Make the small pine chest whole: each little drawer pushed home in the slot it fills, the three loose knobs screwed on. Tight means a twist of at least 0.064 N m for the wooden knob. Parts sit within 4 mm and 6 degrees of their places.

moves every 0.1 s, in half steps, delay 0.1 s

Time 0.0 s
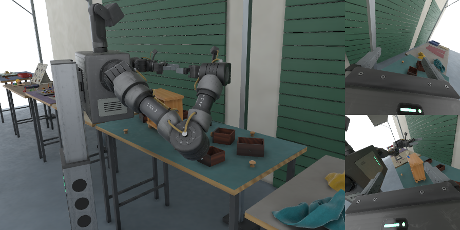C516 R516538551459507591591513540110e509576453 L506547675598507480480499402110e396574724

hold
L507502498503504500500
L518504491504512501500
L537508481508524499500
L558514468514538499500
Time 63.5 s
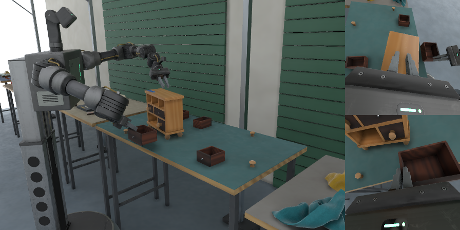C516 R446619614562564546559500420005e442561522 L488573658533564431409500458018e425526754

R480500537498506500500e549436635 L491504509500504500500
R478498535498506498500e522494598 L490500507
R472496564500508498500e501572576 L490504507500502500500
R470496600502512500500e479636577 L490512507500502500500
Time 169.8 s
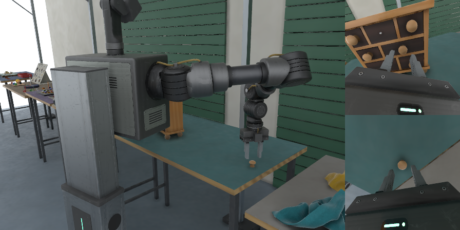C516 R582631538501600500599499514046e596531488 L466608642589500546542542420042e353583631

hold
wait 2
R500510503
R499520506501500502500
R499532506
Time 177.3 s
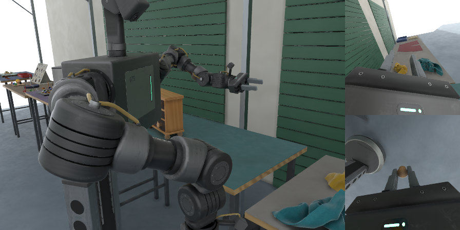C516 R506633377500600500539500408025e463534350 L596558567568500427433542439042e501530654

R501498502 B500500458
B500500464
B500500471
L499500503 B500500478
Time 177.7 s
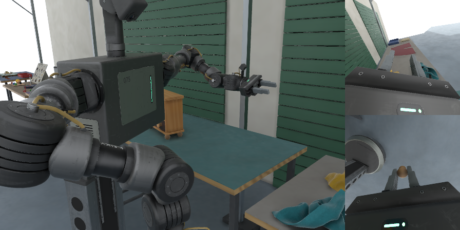C516 R490632370500600500528500404025e442534349 L602558547558500419426542447042e520530644

R503500501 B500500485
B500500492
L499500503 B498500498
B493500500
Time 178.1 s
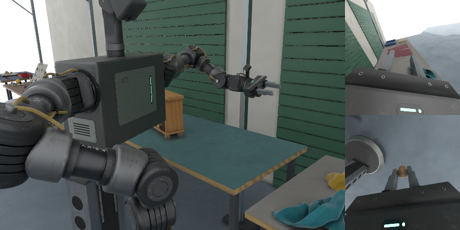C516 R485632368500600500524500403025e435534349 L604558541555500417424542450042e527530640

B484500500
B476500500
B468500500
B461500500
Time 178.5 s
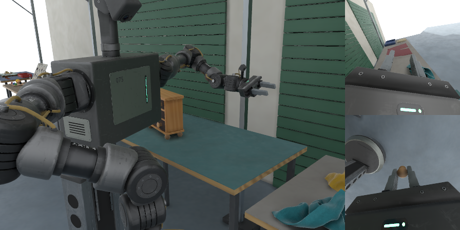C516 R478633372500600500524500403025e429534352 L597559545555500416424542450042e522529643

B454500500
L498498501 B448500500
B442500500
B439500500
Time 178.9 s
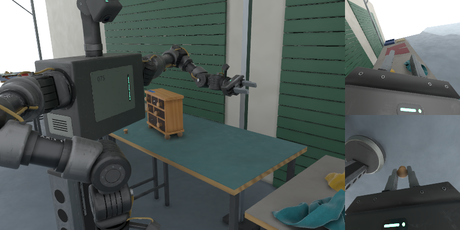C516 R460633383500600500524500403025e412534362 L579558556555500416424542450042e505529653

B434500500
B431500500
B431500500
B430500499
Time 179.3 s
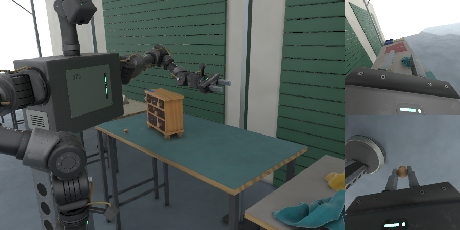C516 R435632398500600500524500403025e388534376 L554558571555500416424542450042e480529668

B429500499
B432500500
B434500500
B438500500
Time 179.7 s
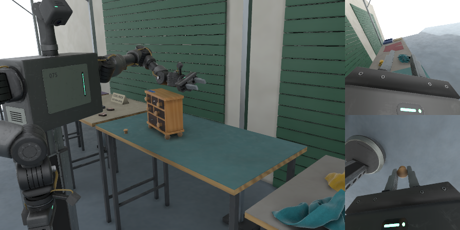C516 R408632414500600500524500403025e362534392 L528558586555500416424542450042e454529683

B441500500
B446500500
B453500499
B459500499
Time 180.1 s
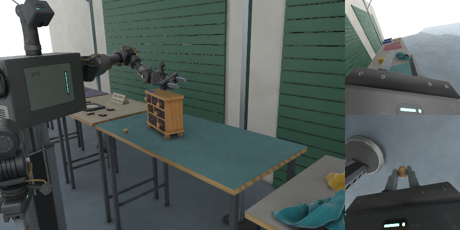C516 R387632427501600500524500403025e339534406 L506558599555500416424542450042e432529697

B466500500
B473500500
B482500500
B490500500
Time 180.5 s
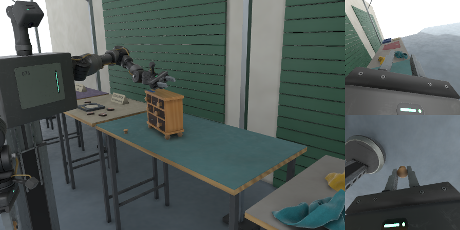C516 R375632434501600500524500403025e326534414 L494558606555500416424542450042e419529705

B497500502
B500500507
B500500516
B500500526
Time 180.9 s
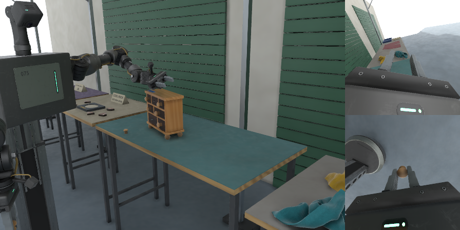C516 R376633435500600500525500403025e325534415 L493558608556500417425542449042e416529706

R500498504 L497498506 B500500535
B500500542
R503500501500498500500 B500500549
L500502500 B500500556
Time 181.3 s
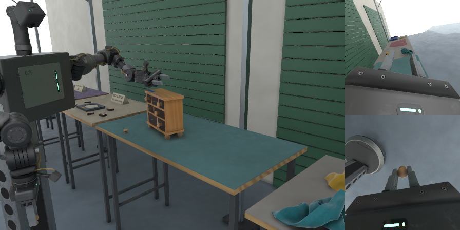C516 R391632441500600500536500407025e341534415 L488558627565500424431542441042e402529715

L498500501 B500500563
B500500568
R501498502 B500500572
L499500502 B500500575
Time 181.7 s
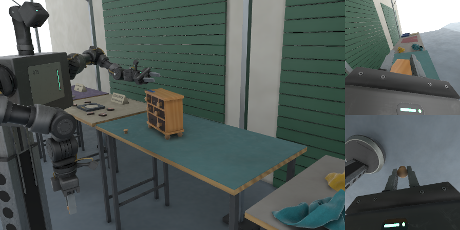C516 R416633456500600501554500416025e370534421 L474558658578500438444542429042e374529726

B500500578
B500500581
B500500582
B500500582
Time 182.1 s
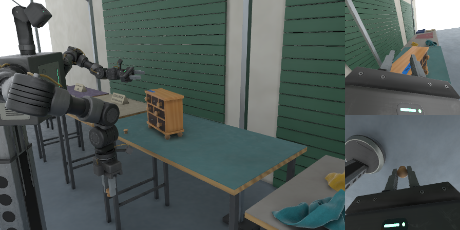C516 R442633480500600501573500431025e405534435 L450558690591500459462542418042e337529732

B500500580
B500500578
B500500574
B500500570
